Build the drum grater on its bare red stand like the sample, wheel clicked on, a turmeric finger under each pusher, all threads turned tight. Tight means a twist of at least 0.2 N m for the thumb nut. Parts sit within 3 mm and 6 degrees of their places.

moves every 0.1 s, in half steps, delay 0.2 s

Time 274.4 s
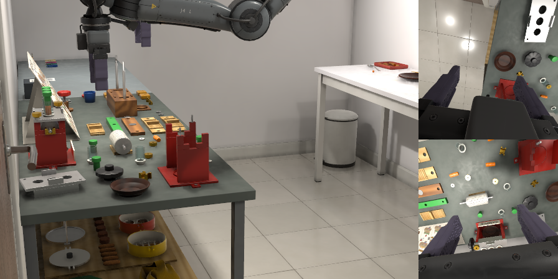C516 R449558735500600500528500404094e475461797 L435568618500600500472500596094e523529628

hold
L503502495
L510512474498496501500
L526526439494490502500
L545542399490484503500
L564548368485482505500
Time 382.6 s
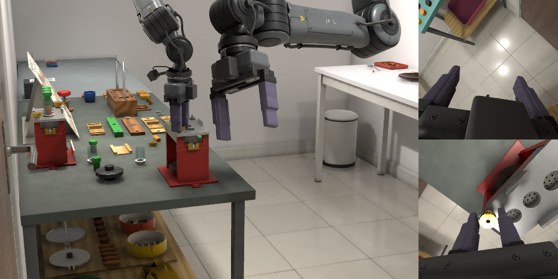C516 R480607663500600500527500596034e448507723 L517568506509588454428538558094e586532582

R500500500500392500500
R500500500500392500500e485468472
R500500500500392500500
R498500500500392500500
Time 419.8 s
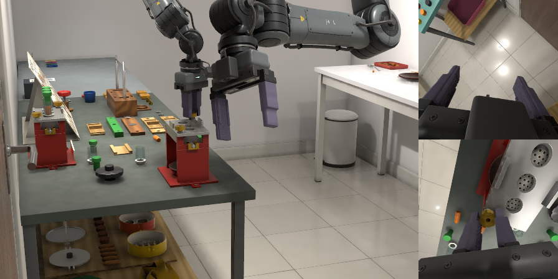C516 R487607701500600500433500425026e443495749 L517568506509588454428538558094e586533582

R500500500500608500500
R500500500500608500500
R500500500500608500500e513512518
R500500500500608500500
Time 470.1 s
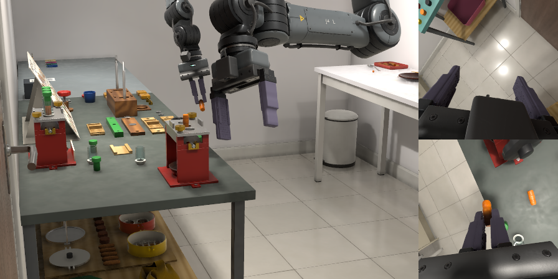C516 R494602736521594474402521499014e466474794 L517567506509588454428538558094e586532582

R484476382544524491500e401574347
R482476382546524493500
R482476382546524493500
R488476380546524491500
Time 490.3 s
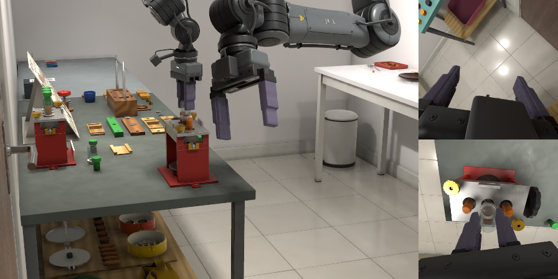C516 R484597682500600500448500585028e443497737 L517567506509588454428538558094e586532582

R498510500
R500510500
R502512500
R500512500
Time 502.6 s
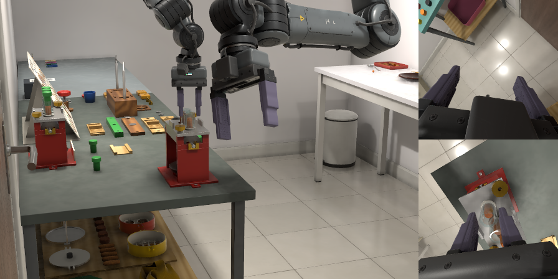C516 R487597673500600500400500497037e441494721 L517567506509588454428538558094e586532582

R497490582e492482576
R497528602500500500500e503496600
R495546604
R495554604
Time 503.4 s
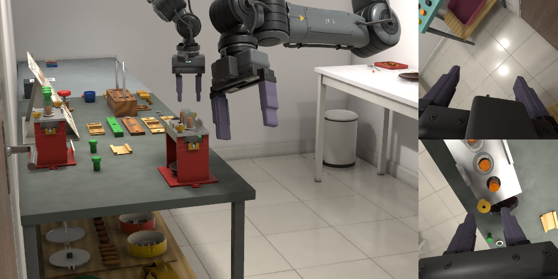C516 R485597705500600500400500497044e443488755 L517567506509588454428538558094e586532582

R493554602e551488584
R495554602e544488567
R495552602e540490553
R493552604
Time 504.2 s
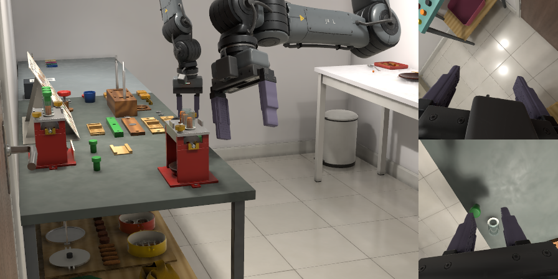C516 R483622753500600500400500497044e462486787 L517567506509588454428538558094e586532582

R495524542
R499512520
hold
hold
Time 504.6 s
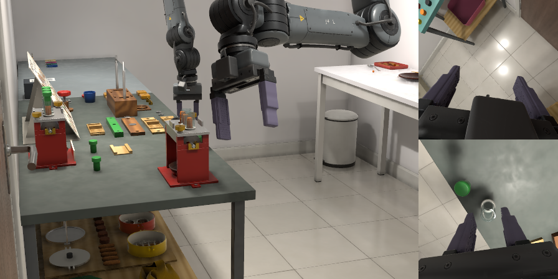C516 R482628766500600500400500497044e464487788 L517567506509588454428538558094e586532582

hold
R502518500
R502538502
R504544500
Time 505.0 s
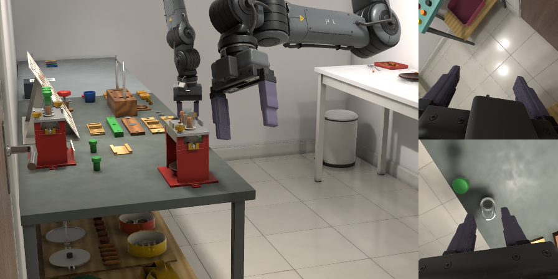C516 R482629767500600500400500497044e464488788 L517567506509588454428538558094e586532582

R502538500
R500522502
hold
R500500500
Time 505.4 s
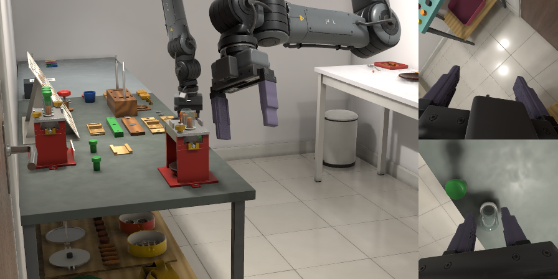C516 R483638767500600500400500497044e464495784 L517567506509588454428538558094e586532582

R500500500500500500479
hold
hold
hold
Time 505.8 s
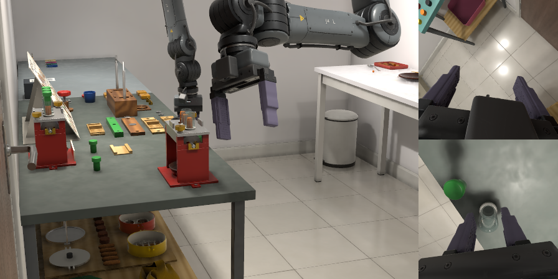C516 R482638767500600500400500497044e464496783 L517567506509588454428538558094e586532582

hold
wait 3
R500482488
R501464474
R498448450
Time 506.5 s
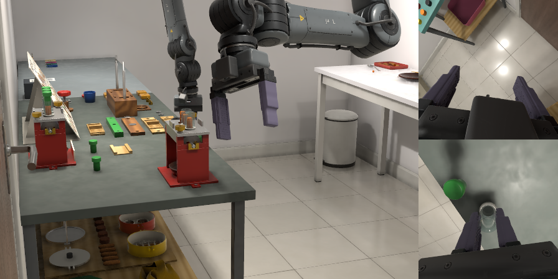C516 R482638767500600500400500497028e464496783 L517567506509588454428538558094e586532582

R498438428
R497434414
R499434410
R499434406
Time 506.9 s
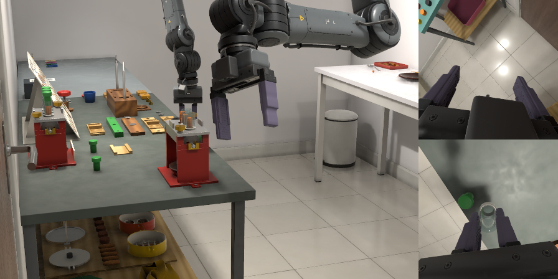C516 R482628757500600500400500497028e463489786 L517567506509588454428538558094e586532582

R497434406
R499436408
R499436408e469506461
R499436406
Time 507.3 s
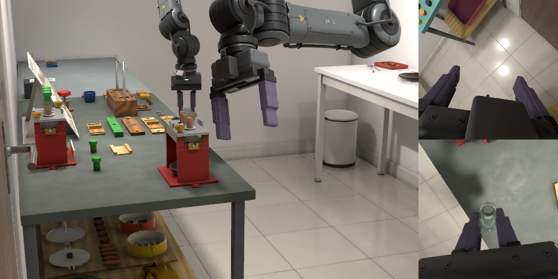C516 R482613736500600500400500497028e460486785 L517567506509588454428538558094e586532582

R497436406
R499438408
R499440406
R499450406
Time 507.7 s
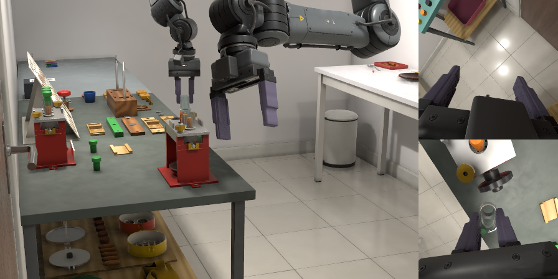C516 R482598716500600499400500497028e453488775 L517567506509588454428538558094e586532582

R499466412
R500494440
R499516468
R502518490
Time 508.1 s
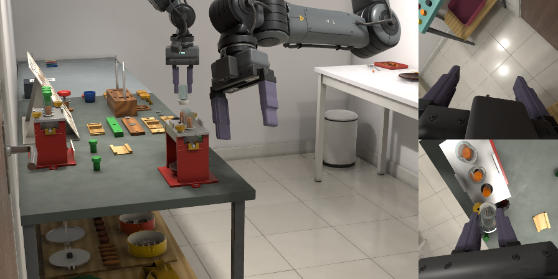C516 R481588696500600500400500497028e444492755 L517567506509588454428538558094e586532582

hold
hold
hold
R500502500
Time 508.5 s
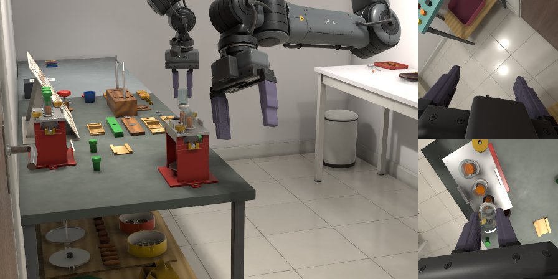C516 R481590692500600500400500497028e444495750 L517567506509588454428538558094e586532582

R498506500
R498508500
R498510500
R500512500
R502512500
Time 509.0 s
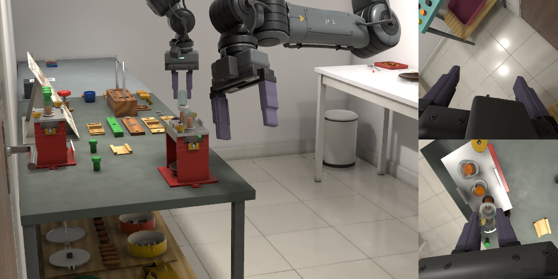C516 R481591692500600500400500497028e444495751 L517567506509588454428538558094e586532582

R500510500
R500510500e500500496
R500512500e500500494
R500512498
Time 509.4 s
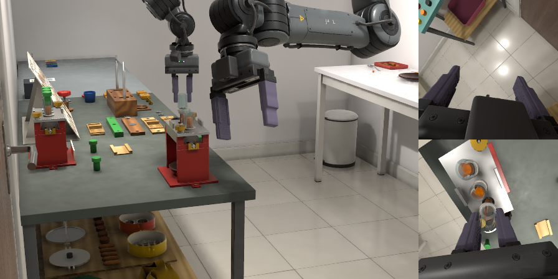C516 R481594692500600500400500497028e445496751 L517567506509588454428538558094e586532582

R500512500
R500510500
R500510500
R500510500
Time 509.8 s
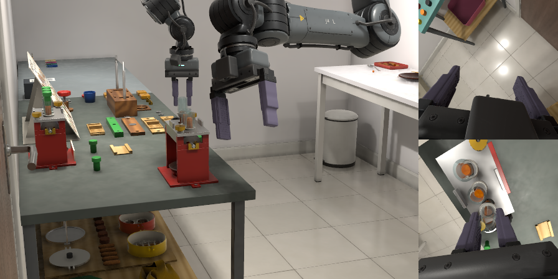C516 R481596691500600500400500497028e445497750 L517567506509588454428538558094e586532582

R500512500
R500512500
R500510500
R500510500
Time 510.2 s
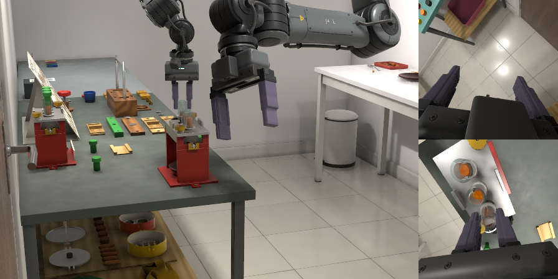C516 R481599691500600500400500497028e446498750 L517567506509588454428538558094e586532582

R500512500
R500510500
R500508500
hold
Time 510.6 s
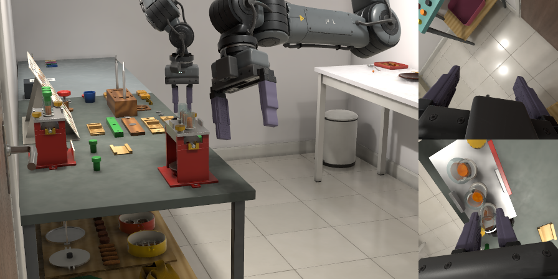C516 R481601691500600500400500497028e446499750 L517567506509588454428538558094e586532582

hold
R500500500500500500510
R500500500500500500508
hold
hold
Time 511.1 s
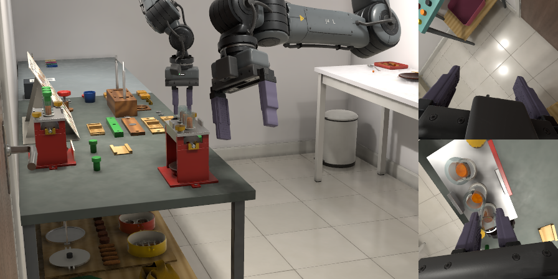C516 R481602691500600500400500497028e446499750 L517567506509588454428538558094e586532582

hold
hold
R500474500
R500446502500498500507
R492416504500494500500
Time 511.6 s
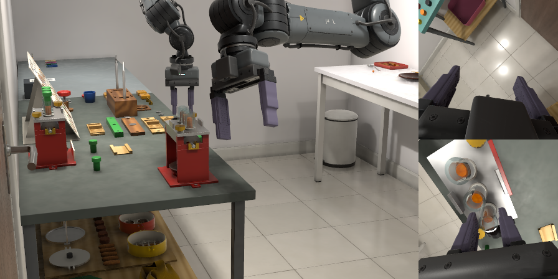C516 R481602692500600500400500497036e446498750 L517567506509588454428538558094e586532582

R484404510500492500500
R451452532502492500500
R420516553502492500500
R408550563500492500500
